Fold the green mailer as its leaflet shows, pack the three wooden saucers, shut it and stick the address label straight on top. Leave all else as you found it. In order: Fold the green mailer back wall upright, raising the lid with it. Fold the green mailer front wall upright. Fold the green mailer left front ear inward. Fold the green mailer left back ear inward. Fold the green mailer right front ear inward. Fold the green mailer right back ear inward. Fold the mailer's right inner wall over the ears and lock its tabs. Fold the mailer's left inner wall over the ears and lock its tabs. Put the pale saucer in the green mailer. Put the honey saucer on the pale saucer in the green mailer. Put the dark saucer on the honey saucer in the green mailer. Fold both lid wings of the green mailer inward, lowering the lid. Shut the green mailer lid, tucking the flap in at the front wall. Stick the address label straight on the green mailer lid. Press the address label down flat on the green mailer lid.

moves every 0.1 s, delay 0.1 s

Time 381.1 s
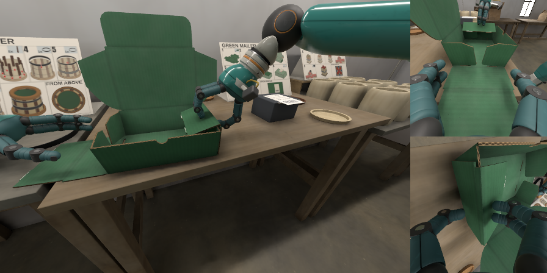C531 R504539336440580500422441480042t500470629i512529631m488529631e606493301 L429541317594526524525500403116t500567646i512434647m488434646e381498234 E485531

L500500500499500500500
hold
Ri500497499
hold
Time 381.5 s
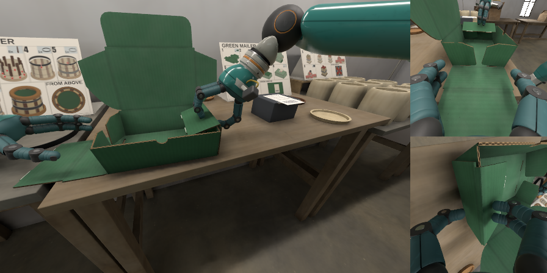C531 R504539336440580501421442480042t500470629i512529631m488529631e606493301 L429541317594526524525500403116t500568646i512434647m488434646e381498234 E485531

hold
Ri500497500 L501500501
hold
hold
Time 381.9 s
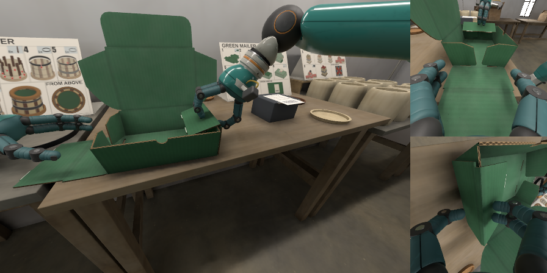C531 R504539336440580501421442480042t500470629i512529630m488529631e606493301 L429541317593526524525500403116t500568646i512434647m488434646e381498234 E485531

hold
Lt500501500i500498500m500498500
Ri500497501 Lt500510496i500490497m500489497
Lt500522490i500477491m500477491
Lt500529484i500469485m500469485
Lt500526483i500473484m500473484
hold
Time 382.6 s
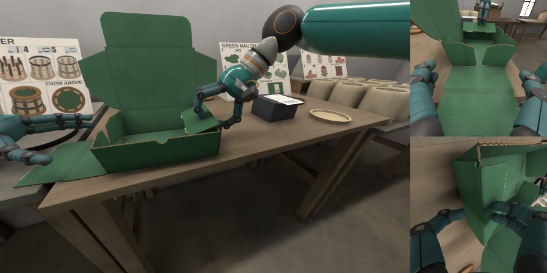C531 R504539336440580501421442480043t500470629i512530631m488529631e606493301 L429541317594526524525500403126t500586638i512414640m488414640e381498234 E485531

hold
hold
hold
L513508502500499500500e505512498
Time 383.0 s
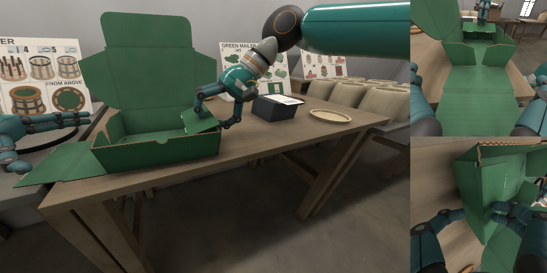C531 R504539336440580501421442480043t500470629i512530631m488529631e606493301 L429541317594526524525500403126t500602626i512399630m488399629e381498234 E485531

L525515503e510522497
L528515504500499500500e511523498
L524508505e510518499
L522504506e509514501
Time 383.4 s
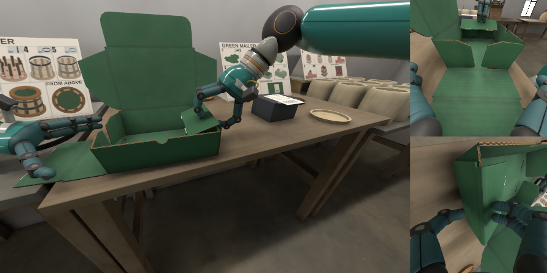C531 R504539336440580501421442480043t500470629i512530631m488529631e606493301 L436544318593526525526500403126t500602626i512399630m488399629e384505233 E485531

L521502506e508509503
L521501506e506506504
L521500506e505503505
L522502505e506504505
